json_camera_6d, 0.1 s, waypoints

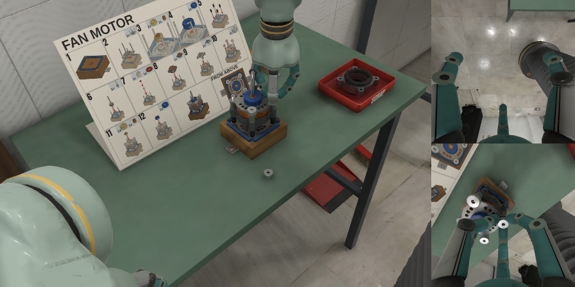R 122 -103 848, 7 69 72, 76 43 -49, 15, tips 0 -16 146, 14 7 146, -13 8 146. L -94 222 414, 8 69 72, 35 -70 63, 142, tips 0 82 147, 71 -41 147, -71 -41 147. Base. Camera 676, -7 -69 -72
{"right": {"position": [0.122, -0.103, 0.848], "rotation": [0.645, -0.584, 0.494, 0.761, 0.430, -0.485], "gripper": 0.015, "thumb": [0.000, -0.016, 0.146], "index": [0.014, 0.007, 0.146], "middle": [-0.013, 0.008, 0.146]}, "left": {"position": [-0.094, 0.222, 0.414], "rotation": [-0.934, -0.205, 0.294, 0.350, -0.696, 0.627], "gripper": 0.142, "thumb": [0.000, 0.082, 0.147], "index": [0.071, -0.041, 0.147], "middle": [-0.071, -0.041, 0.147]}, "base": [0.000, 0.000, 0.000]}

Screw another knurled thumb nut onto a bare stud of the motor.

{"right": {"position": [0.122, -0.104, 0.847], "rotation": [0.997, -0.067, -0.035, 0.024, 0.724, -0.690], "gripper": 0.001, "thumb": [0.000, -0.011, 0.143], "index": [0.007, 0.004, 0.143], "middle": [-0.006, 0.003, 0.142]}, "left": {"position": [-0.094, 0.222, 0.414], "rotation": [-0.934, -0.206, 0.293, 0.350, -0.696, 0.626], "gripper": 0.142, "thumb": [0.000, 0.082, 0.147], "index": [0.071, -0.041, 0.147], "middle": [-0.071, -0.041, 0.147]}, "base": [0.000, 0.000, 0.000]}
